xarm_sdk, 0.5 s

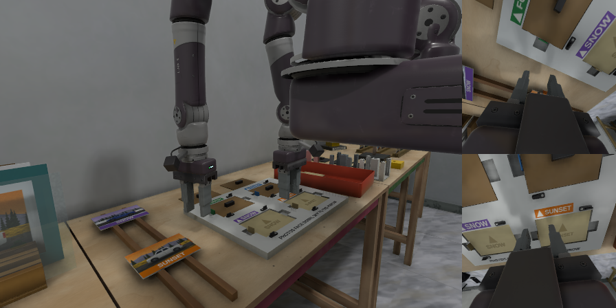R 305 -92 51, 0 -1 -100, 0 -100 1, 40. L 398 161 56, -1 0 -100, -97 -25 1, 40. Base. Camera -60 475 300, 71 -67 -20, -69 -72 -3
right.set_servo_cartesian([305.0, -92.2, 51.1, 179.5, 0.0, 0.1])
right.set_gripper_position(359)
left.set_servo_cartesian([397.8, 161.0, 55.6, 179.7, 0.1, -75.3])
left.set_gripper_position(360)
base.move(0.0, 0.0, 0.0)

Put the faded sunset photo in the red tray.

right.set_servo_cartesian([282.5, -86.6, 45.6, 179.7, 0.3, 0.1])
left.set_servo_cartesian([347.8, 200.5, 46.3, 179.5, 0.0, -90.3])
base.move(-0.1, 0.1, 0.0)
